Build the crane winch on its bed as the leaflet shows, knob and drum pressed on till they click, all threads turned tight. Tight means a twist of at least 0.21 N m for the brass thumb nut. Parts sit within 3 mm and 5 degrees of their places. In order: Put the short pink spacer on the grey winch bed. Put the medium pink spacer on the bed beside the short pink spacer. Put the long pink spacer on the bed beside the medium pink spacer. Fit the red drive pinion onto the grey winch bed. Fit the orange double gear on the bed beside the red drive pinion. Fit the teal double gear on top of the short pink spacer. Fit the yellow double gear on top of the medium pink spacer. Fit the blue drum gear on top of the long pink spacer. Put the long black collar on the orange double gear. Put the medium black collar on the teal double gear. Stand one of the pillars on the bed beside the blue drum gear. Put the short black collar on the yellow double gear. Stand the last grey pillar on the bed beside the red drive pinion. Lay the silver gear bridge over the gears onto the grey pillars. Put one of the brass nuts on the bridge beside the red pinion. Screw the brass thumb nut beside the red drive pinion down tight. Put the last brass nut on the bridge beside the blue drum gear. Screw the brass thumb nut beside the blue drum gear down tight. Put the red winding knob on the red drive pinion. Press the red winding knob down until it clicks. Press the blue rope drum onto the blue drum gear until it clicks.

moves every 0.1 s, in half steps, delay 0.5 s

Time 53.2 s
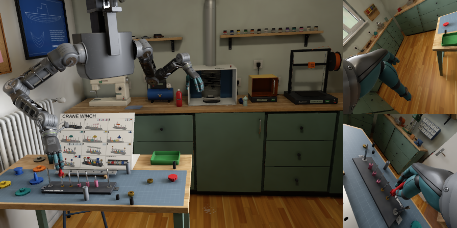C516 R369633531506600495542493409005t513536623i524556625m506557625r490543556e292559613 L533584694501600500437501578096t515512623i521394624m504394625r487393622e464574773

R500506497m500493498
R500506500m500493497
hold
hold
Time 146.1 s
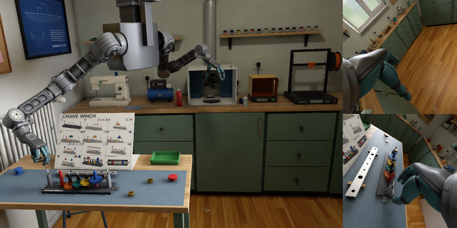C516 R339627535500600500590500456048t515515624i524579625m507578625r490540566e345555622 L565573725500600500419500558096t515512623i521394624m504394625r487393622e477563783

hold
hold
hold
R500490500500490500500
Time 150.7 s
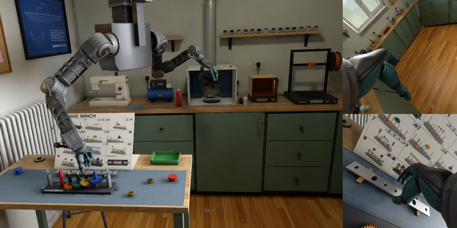C516 R388650560500600500512500599048t515515624i524579625m507578625r490540566e348557598 L561573725501600500419501558096t515512623i521394624m504394625r487393622e473563783

hold
hold
Rt500506500i500494500m500494500
Rt500512500i500488500m500488500
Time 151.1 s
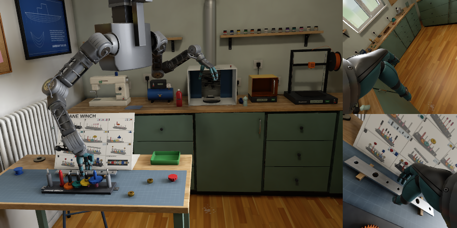C516 R388656560501600497512503599048t515515624i524579625m507578625r490540566e350559599 L561573725501600500419501558096t515512623i521394624m504394625r487393622e473563783

Rt500512500i500488500m500488500
Rt500501500i499499500m499500500
Rt500505499i499498499m499499499r500500499
Rt501513496i499495498m499495497r500500497
Rt501519495i499490498m500490497
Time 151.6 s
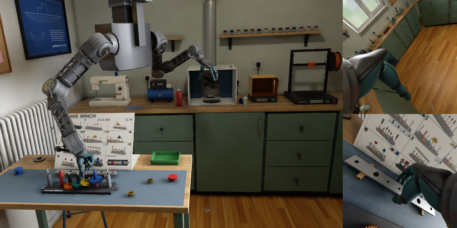C516 R388656560501600497512503599032t515523624i524570626m507570625r490540566e350559599 L561573725501600500419501558096t515512623i521394624m504394625r487393622e473563783

R500494500r500500497
R500488500t501516496r500500497
R500482500
R500478500r500500497
R500472497
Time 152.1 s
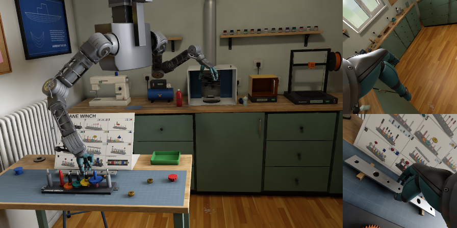C516 R388656560501600497512503599027t515526624i524569625m506568624r490540563e350559599 L561573725501600500419501558096t515512623i521394624m504394625r487393622e473563783

R500468494r500501497
R501464489
R504460480
R504452462503500500500r500501499
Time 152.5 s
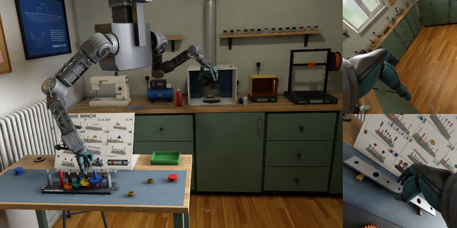C516 R388653560501600497512503599027t515526624i524568625m506568625r490540560e348558599 L561573725501600500419501558096t515512623i521394624m504394625r487393622e473563783

R503446446
R505440434
R505440431501498501500r500501499
R505444428e517476441
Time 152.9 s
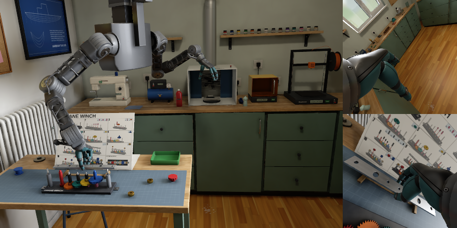C516 R388644557501600497512503599027t515526624i524568625m506568625r490541557e346555598 L561573725501600500419501558096t515512623i521394624m504394625r487393622e473563783

R506452425503498500500e518462430
R504476429e526468433
R503502441
R503518468501500501500
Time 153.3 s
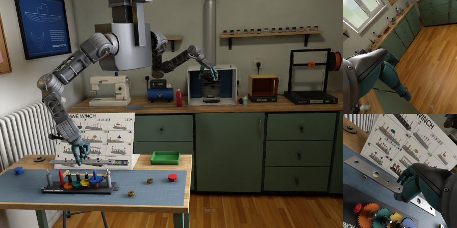C516 R389632543500600498511502599027t515526624i524568625m506568625r490543556e348551590 L561573725501600500419501558096t515512623i521394624m504394625r487393622e473563783

R501522489
R499514499
hold
hold
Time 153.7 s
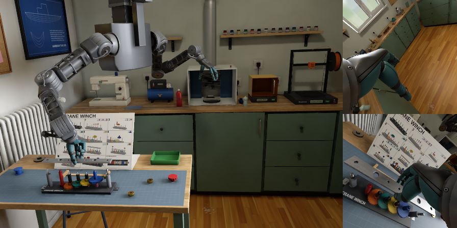C516 R390628530500600500511500599027t515526624i524568625m506568625r490543556e354546577 L561573725501600500419501558096t515512623i521394624m504394625r487393622e473563783

R500500500
hold
hold
R500500500499498499500
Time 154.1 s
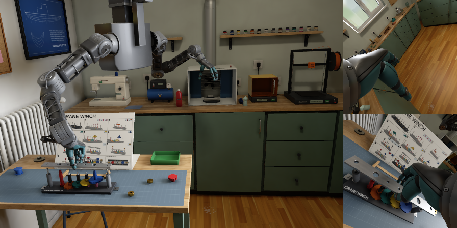C516 R390631529500600500511500599027t515526624i524568625m506568625r490543556e356547575 L561573725501600500419501558096t515512623i521394624m504394625r487393622e473563783

R499504501
R499510501
R497512500
R499512499
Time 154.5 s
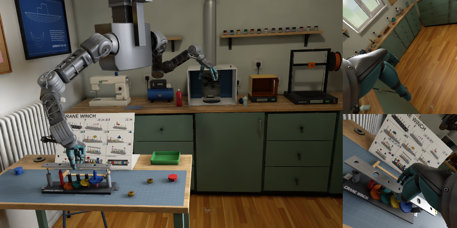C516 R390631529500600500511500599027t515526624i524568625m506568625r490543556e356548575 L561573725501600500419501558096t515512623i521394624m504394625r487393622e473563783

R500510500
R500508500
R500506500
hold
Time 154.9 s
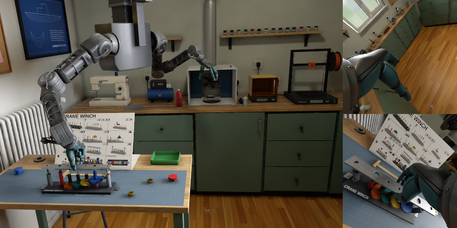C516 R390634529500600500510500600027t515526624i524568625m506568625r490543556e357548575 L561573725501600500419501558096t515512623i521394624m504394625r487393622e473563783

hold
hold
R500506500499500501500t502517495
R500514500
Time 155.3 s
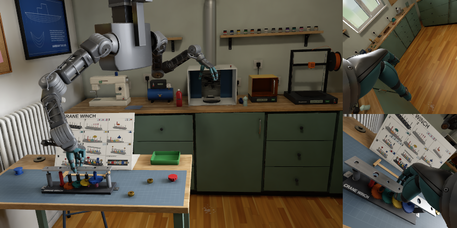C516 R390635529500600500510500600027t515526624i524568625m506568625r490543556e357549575 L561573725501600500419501558096t515512623i521394624m504394625r487393622e473563783

R500518500
R501516499
R500516500
R500514500
R499508499
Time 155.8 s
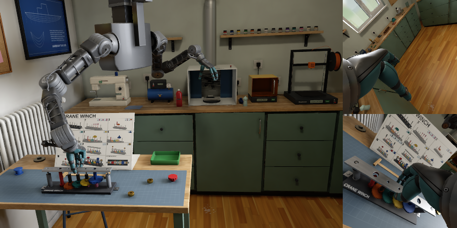C516 R390637529500600499510501600027t515526624i524568625m506568625r490543556e358550575 L561573725501600500419501558096t515512623i521394624m504394625r487393622e473563783

hold
hold
R500500500
Rt501512497i499493498m500494498
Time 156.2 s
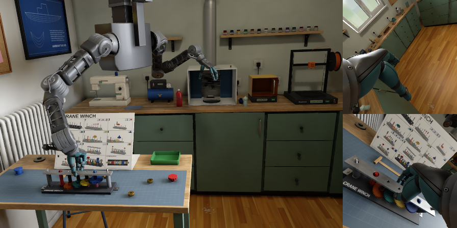C516 R390641529500600499510501600027t516526624i524568625m506568625r490543556e360552575 L561573725501600500419501558096t515512623i521394624m504394625r487393622e473563783

Rt500504499i500498499m500498499
R500498500t500499500i500501500m500501500
R500494500t500497500i500503500m500503500
R500488500t500495500i500505500m500505500
R500474500500506500500t500491500i500509500m500509500r500498504
R506458500500512500500t500493500r500499505
R531450502501518499500i500504500r500499505
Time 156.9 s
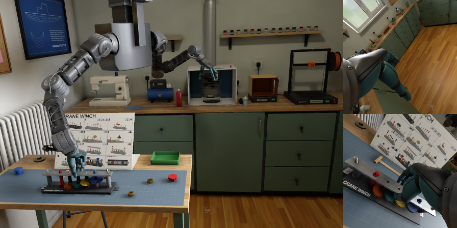C516 R390641529500600499510501600030t515524624i524569625m506569625r490543556e360552575 L561573725501600500419501558096t515512623i521394624m504394625r487393622e473563783

R561452505501522499500r500499506
R586468509500522500500r500499505
R600486510500522500500
R604496509501524499500r500500502
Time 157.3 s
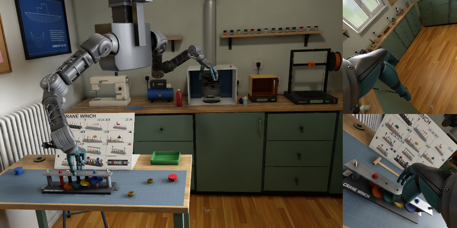C516 R391634529500600499516501599047t515516624i524578625m506578625r490542560e357550576 L561573725501600500419501558096t515512623i521394624m504394625r487393622e473563783

R606498507501524499500
R606498510500522500500
R607502509500522500500
R603516507499522499500
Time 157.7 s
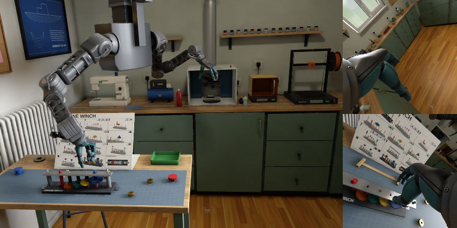C516 R410628530499600499532501595048t515515624i524578625m506579625r490541565e359552576 L561573725501600500419501558096t515512623i521394624m504394625r487393622e473563783

R597532507500522497500
R592548509501524499500
R589556509499524499500
R587558508499522499500
